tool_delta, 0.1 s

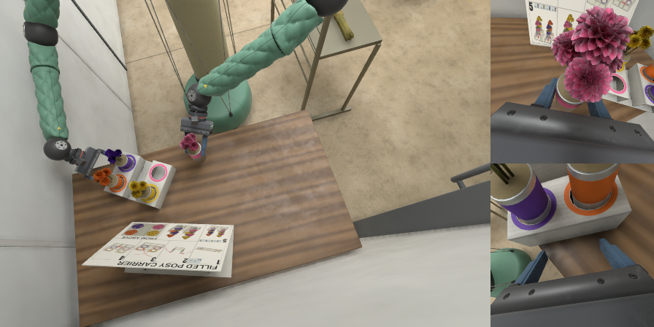R -661 1038 325, 60 77 -19, -30 0 -95, 100. L -259 914 356, -18 59 -79, -98 0 21, 53. Base. Camera 1059, -7 95 31, 100 7 0

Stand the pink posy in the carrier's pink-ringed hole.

R500500500 L517522502498500502491 B500500500
